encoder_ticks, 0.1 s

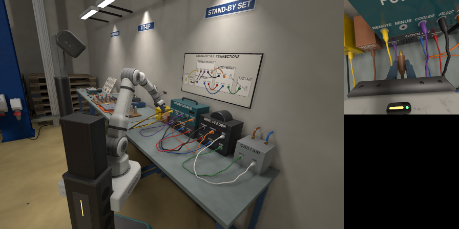R joints 3 21 95 -30 44 60, 668 -106 200, 36 -37 -86, -70 -71 1, 20. Torso joints 439. Base. Camera -637 -457 616, 93 19 -31, 23 -97 7
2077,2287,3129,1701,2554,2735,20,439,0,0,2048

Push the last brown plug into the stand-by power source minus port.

2133,2327,3089,1757,2517,2607,0,439,0,0,2048
